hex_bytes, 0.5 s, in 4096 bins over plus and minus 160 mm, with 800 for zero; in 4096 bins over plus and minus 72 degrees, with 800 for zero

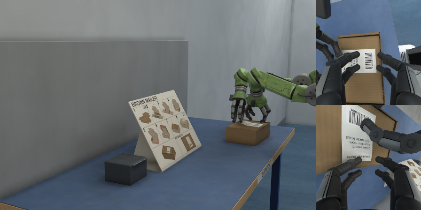R 412 408 1989, -20 82 -53, -29 -57 -77, 31, tips 19 -23 145, 18 25 146, -18 24 146, -18 -25 147. L 507 392 1943, 19 86 47, 81 13 -57, 41, tips 18 29 146, 18 -28 147, -18 -28 147, -18 29 146. Base. Camera 1350, 0 17 99, 100 0 0

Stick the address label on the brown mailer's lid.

9A07E76D78047E58259C67FE81A8058008008008008008008008008005E180648E7DC75C8E35EF8008C48018007448018007448018008B9800800800800
